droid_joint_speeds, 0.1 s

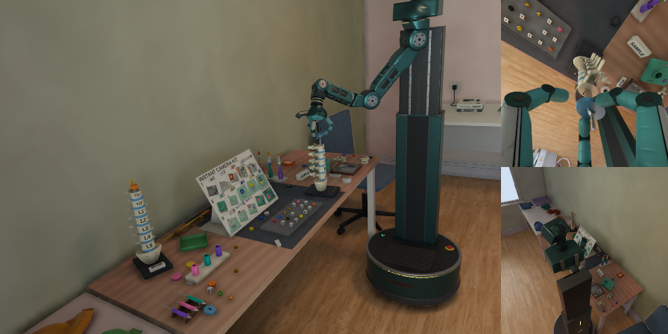R joints 51 35 84 30 -96 135, 429 -359 315, -6 2 -100, -100 -5 6, 43, tips 0 -35 141, 23 13 136, -25 14 137. Torso joints 820. Base. Camera 2102 433 841, -76 -56 -33, -56 82 -12

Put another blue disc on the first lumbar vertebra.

[-0.19, 0.15, -0.41, -0.44, 0.01, 0.02, 0.81, 0.000, 0.000, 0.000, 0.000, 0.000, 0.000, 0.000, 0.000, 0.000, 0.000, 0.000, 0.000, 0.00]
